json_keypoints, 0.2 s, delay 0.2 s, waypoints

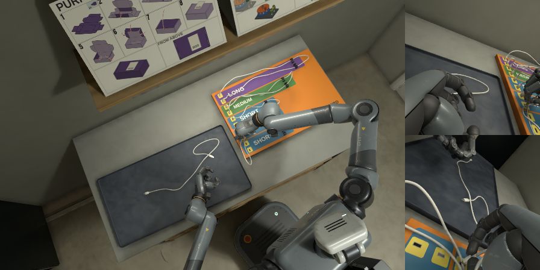R 551 -140 43, 3 8 -100, 42 90 9, 0, tips 16 34 107, 24 50 109, 6 45 63, -14 42 56. L 485 78 83, -12 -84 -53, -98 2 19, 10, tips 17 -28 107, 26 -64 109, 6 -44 75, -13 -40 67. Base. Camera 286 218 1508, 25 -14 -96, -63 -77 -5
{"right": {"points": [546.8, -149.4, 162.5, 546.5, -148.6, 42.0, 555.0, -130.5, 43.8], "thumb": [16.2, 33.8, 107.4], "index": [24.1, 49.7, 109.3], "middle": [5.6, 45.1, 62.9], "ring": [-13.5, 42.3, 56.3]}, "left": {"points": [499.7, 179.3, 146.7, 470.7, 78.7, 86.3, 499.7, 78.1, 80.6], "thumb": [17.3, -28.2, 107.4], "index": [25.6, -64.5, 108.6], "middle": [5.6, -44.0, 74.9], "ring": [-13.1, -40.3, 66.6]}, "base": [0.0, 0.0, 0.000]}

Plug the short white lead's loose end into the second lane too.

{"right": {"points": [547.6, -149.9, 156.4, 546.6, -148.6, 36.0, 554.9, -130.5, 37.8], "thumb": [20.3, 51.4, 98.3], "index": [23.1, 34.5, 97.1], "middle": [5.6, 45.1, 62.8], "ring": [-13.3, 41.5, 57.4]}, "left": {"points": [500.4, 179.7, 147.5, 471.1, 79.1, 87.1, 500.7, 78.5, 81.3], "thumb": [17.2, -28.1, 107.4], "index": [25.9, -64.8, 108.6], "middle": [5.6, -44.1, 74.3], "ring": [-13.3, -40.3, 66.3]}, "base": [0.1, 0.0, 0.001]}
